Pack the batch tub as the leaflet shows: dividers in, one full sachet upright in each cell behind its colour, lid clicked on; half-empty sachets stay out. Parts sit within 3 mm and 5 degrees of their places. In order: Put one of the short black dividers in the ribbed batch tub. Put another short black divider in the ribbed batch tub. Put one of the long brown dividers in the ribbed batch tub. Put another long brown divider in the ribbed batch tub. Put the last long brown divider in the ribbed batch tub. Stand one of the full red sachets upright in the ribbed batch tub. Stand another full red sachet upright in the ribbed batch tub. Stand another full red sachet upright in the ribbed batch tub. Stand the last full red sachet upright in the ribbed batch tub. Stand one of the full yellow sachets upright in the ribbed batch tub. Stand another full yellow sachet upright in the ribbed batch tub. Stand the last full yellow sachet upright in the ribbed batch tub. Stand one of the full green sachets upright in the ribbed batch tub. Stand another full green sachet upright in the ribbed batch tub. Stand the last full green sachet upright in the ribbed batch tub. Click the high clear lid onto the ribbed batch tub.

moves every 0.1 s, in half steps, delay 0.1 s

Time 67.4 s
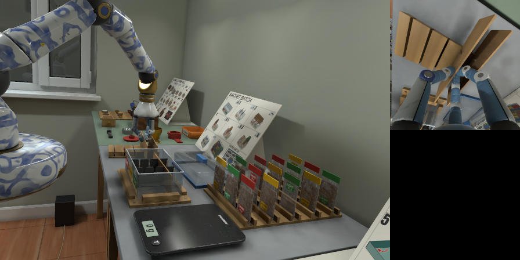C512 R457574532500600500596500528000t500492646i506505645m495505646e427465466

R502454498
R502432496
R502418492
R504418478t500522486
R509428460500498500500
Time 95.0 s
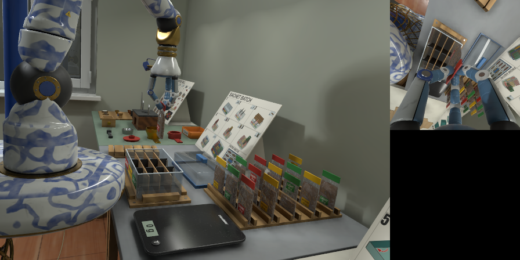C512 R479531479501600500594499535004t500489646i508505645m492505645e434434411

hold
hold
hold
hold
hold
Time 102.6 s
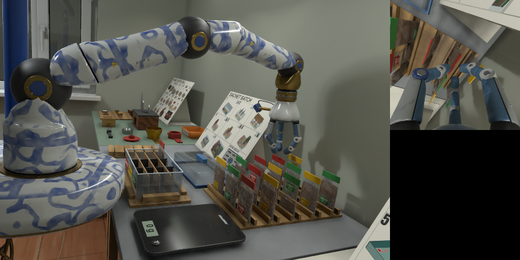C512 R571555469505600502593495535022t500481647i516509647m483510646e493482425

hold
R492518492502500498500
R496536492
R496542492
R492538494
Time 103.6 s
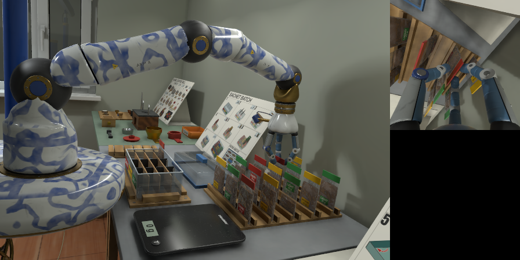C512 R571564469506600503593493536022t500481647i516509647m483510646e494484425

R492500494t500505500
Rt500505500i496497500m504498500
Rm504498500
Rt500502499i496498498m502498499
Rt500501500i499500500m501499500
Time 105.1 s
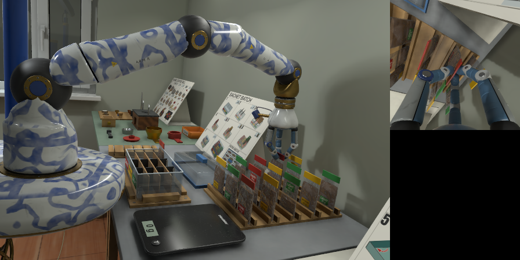C512 R570558469506600503593493536005t500489646i509505646m491505646e492480424

R476426488
R474420488
R470422488
R466434492
R460448493
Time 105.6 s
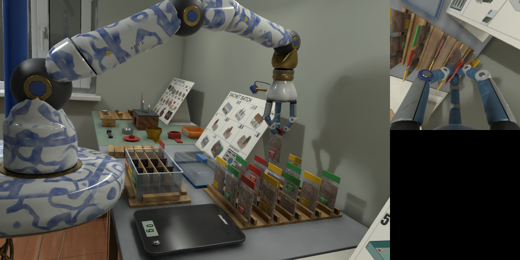C512 R565537468507600503593493536005t500489646i509505646m491505646e486468421

R450466495500500502500
R440478499
R428490503500500502500
R416498505e476480514
R406500505498500504500e472478512
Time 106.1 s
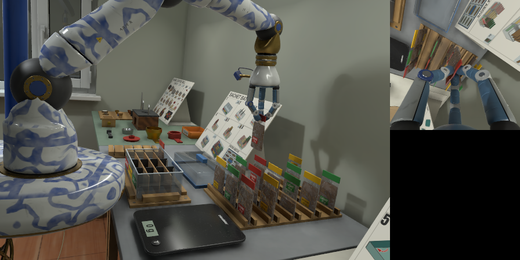C512 R548531469506600503593493536005t500489646i509505646m491505646e474453417

R400500505e468478516
R394500509
R390500507500500504500
R388500507
R390500509500500504500
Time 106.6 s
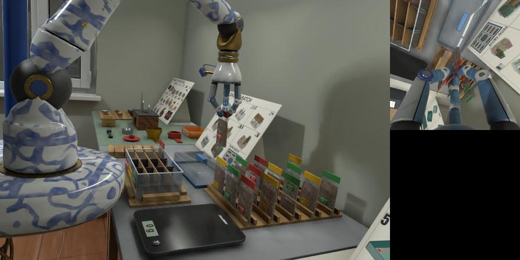C512 R519532472505600502593495535004t500489646i508505645m491505646e455441414

R390498509498500504500
R390498507498500504500
R394500507500500504500
R398500507500500504500
R408500505
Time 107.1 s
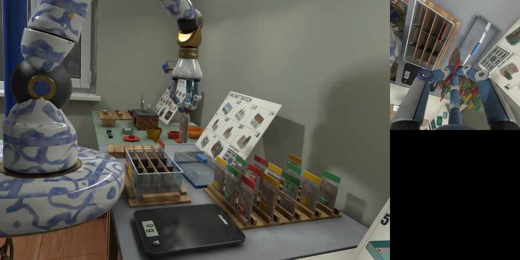C512 R490532475503600501594497535004t500489646i508505645m491505646e438435410

R420498505500500504500
R434498503
R448500499500500504500
R464500500
R476500498
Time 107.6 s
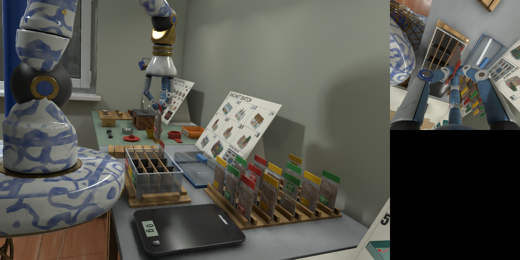C512 R474532476501600501594499535004t500489646i508504645m491505646e430433408

R486498498
R492498496
R496500496
hold
hold
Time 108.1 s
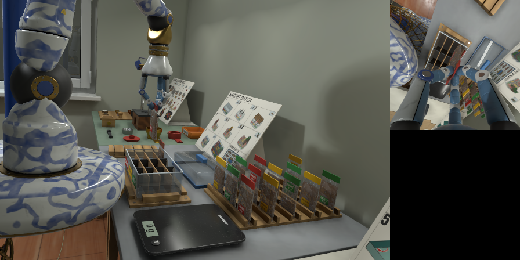C512 R472532477501600501594499535004t500489646i508504645m491505646e430433408

hold
hold
R498498494
R498498492
hold
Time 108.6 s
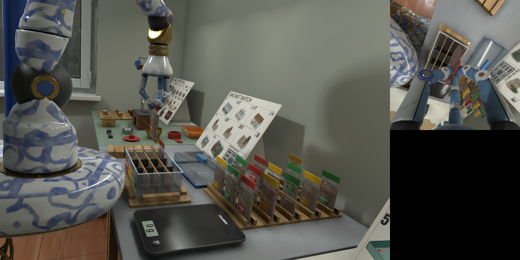C512 R473531476501600501594499535004t500489646i508504645m491505646e430433407

hold
hold
R498510494
R496520494
R496530494500502500500
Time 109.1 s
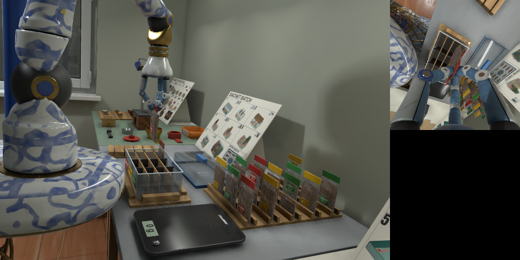C512 R473534476501600501594499535004t500489646i508504645m491505646e430433408

R496536494
R498542494500502500500
R498544494
R496542496
R496538496
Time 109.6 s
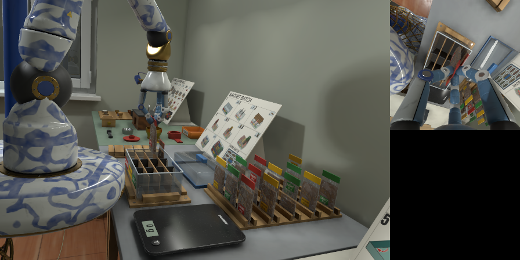C512 R472545476501600500594499533004t500489646i508504645m491505646e436434412

R498522496
hold
hold
hold
hold
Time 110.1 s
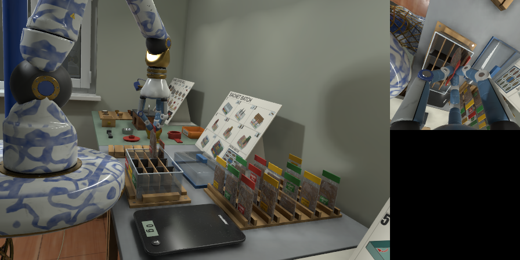C512 R472548476501600500594499533004t500489646i507504645m491505645e437435413

hold
hold
hold
hold
R496516496
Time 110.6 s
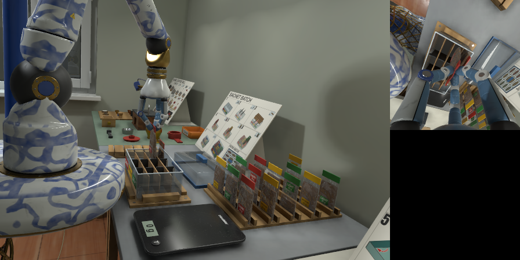C512 R472548476501600500594499533004t500489646i507504645m491505645e437435413

R496532496
R496544498
R496548498
R496542498
R496532496
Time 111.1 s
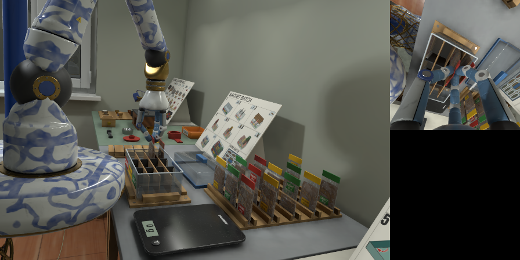C512 R472559476501600500594499533004t500489646i507504645m491505645e444438418

R496518496
R496506496
R498502496t500499500i501501501m499501500
Rt500497500i505503501m497502500
Rt500495500i507504501m495503501
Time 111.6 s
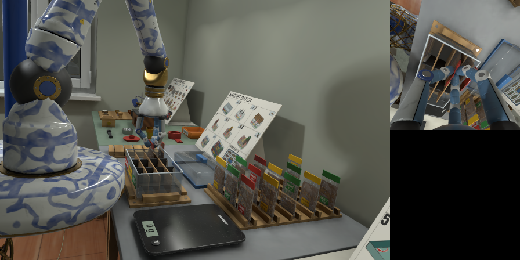C512 R472562476501600500594499533006t500488646i508505645m490506645e445438420

Ri506503501
Rt500497501
R498496496t500496501i503502501m497502501
R498482496i503502500
R498468498
